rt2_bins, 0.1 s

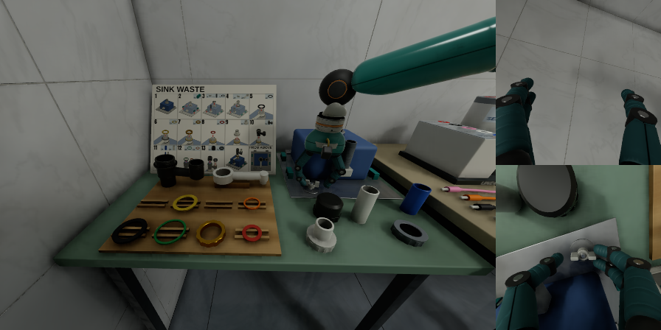R 441 -384 20, 0 0 -100, 69 72 0, 45, tips 0 -31 145, 12 31 147, -12 30 147. L 357 34 901, 91 40 -10, 0 -22 -97, 126, tips 0 75 145, 12 -74 147, -12 -74 147. Base. Head -27 29. Camera 186 -42 279, 78 -40 -48, -46 -89 0

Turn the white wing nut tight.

0 137 128 129 128 128 128 164 128 128 128 128 128 128 128 128 128 128 128 128 128 128 128 0 128 128 128 128 128 128 128 128 128 128 128 128 128 128
